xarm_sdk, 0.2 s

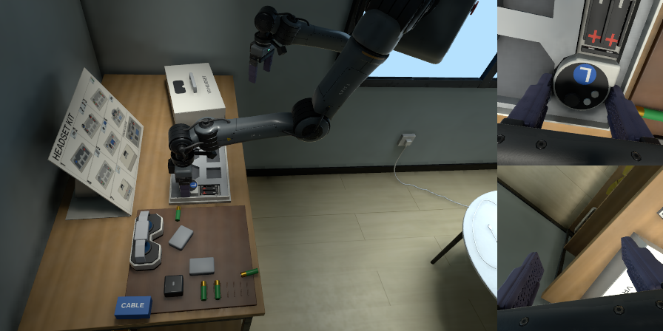R 463 11 200, 0 0 -100, 0 100 0, 94. L 418 506 33, 0 0 -100, -65 76 0, 64. Base. Camera -76 994 882, 33 -60 -73, -83 -55 8
right.set_servo_cartesian([463.2, 10.7, 200.1, -180.0, 0.0, 180.0])
right.set_gripper_position(850)
left.set_servo_cartesian([417.8, 505.8, 32.7, -179.9, 0.0, -139.8])
left.set_gripper_position(578)
base.move(0.0, 0.0, 0.0)

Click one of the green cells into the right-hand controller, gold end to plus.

left.set_servo_cartesian([417.4, 506.4, 44.7, -179.9, 0.0, -140.0])
base.move(0.1, -0.1, 0.0)
